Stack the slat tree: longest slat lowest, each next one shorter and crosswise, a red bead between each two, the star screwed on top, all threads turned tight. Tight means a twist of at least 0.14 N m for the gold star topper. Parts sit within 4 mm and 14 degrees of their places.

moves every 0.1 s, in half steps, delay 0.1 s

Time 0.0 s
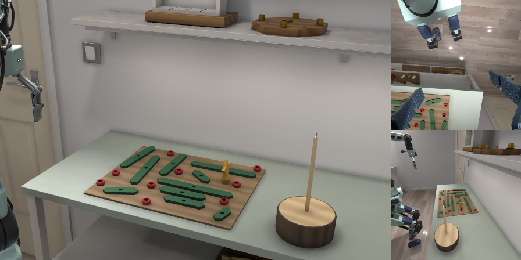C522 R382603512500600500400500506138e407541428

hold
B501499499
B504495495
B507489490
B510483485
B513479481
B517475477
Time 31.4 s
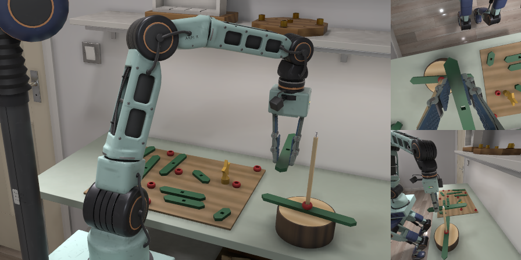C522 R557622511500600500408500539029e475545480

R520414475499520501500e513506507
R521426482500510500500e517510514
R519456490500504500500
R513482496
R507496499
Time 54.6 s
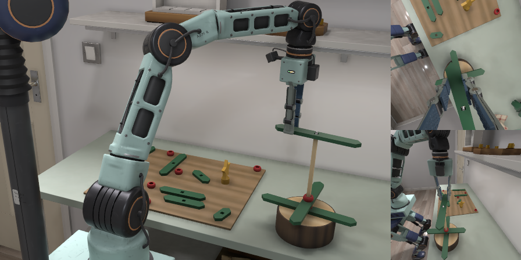C522 R562611525500600500551500586029e481552492

R500576500
R500588500
R500588500
R500590500
R500590500
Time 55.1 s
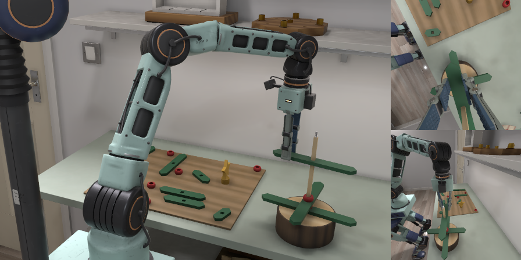C522 R562633525500600500551500586029e481553495

R500586500
R500574500
R500552500
R500528500
R500512500
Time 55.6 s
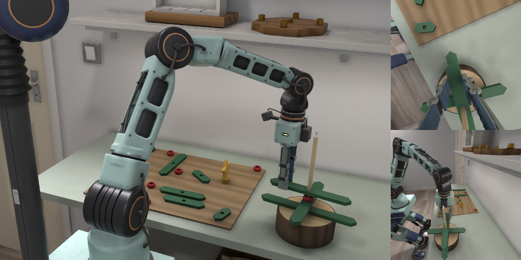C522 R562651525500600500551500586029e483555498

hold
hold
R500500500501500501515
hold
hold
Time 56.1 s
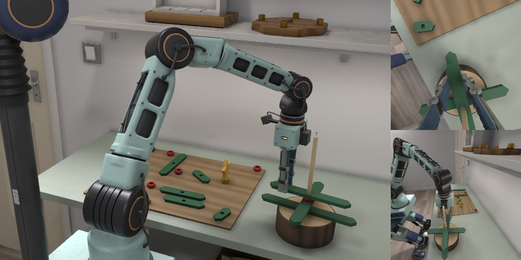C522 R562653525500600500551500586033e483555498

hold
hold
hold
R499494501
R494482506499500499500
R486472520497496497500e479496504
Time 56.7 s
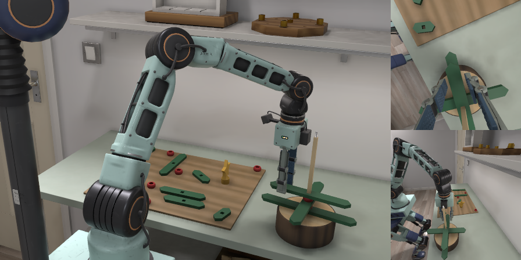C522 R562652525500600500551500586044e483555498

R474466542496490493500
R468476562495482489500
R468492573493476484500
R472510577490474481500
R475520577492472480500
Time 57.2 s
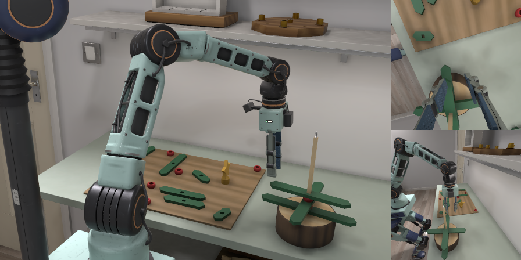C522 R555647542513599495535500594044e473555502

R479524576495472480500
R482528576496472479500
R486530578498472477500
R489530578498470477500
R493528576499472479500
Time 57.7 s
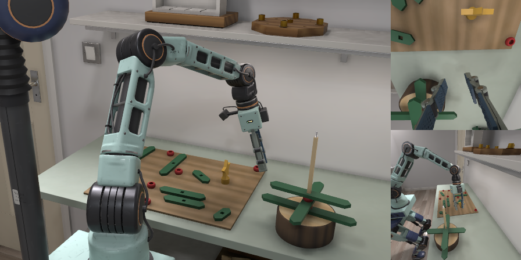C522 R551654561531595496512500599044e466559509

R496528582502472479500
R500528586503474480500
R503530592503478483500
R507528596502486490500
R511528598501494496500
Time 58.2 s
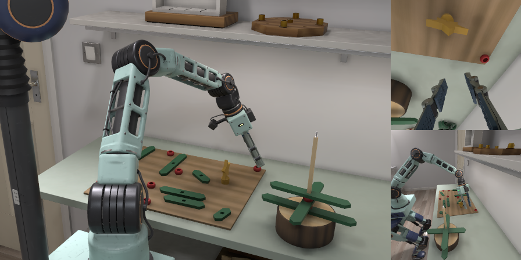C522 R551662587547588505488501599044e462571522

R514530592501498499500
R516532582
R513532565
R509530535
R504520513
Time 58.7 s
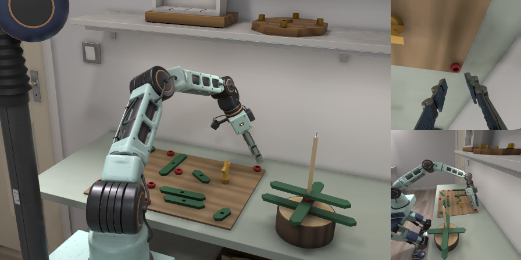C522 R554670607548588505487501599044e470589534

R501508504
hold
R501500499
hold
R500506500
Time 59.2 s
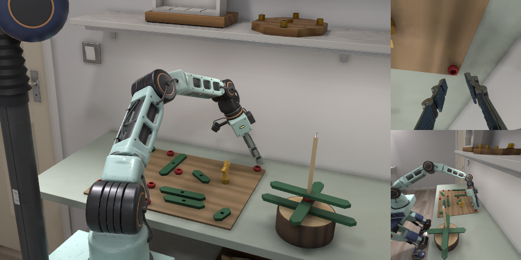C522 R555672607548588506487500599044e470590534

R501518499
R503528497
R503532497
R501528499
R500518500
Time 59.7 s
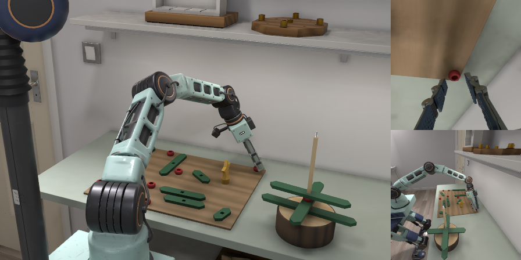C522 R555678607548588506487500599044e470592535

hold
R500500500
R500500500500500500474
hold
hold
hold
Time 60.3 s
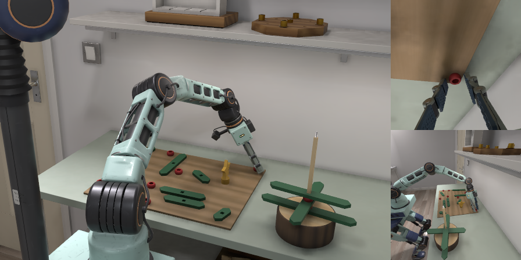C522 R555679607548588506487500599030e470593535

hold
hold
hold
hold
R500486497
